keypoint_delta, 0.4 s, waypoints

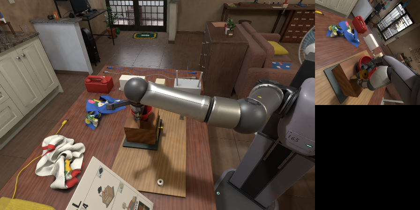R -84 440 469, 1 100 -1, -13 1 99, 30, tips 13 18 105, 20 60 105, 5 60 105, -8 34 52. Base. Camera 1501, -1 65 76, 100 1 0

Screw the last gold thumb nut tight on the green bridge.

R501500500531500530466499476t500500500i500500500m500499500r500500503 B500500500
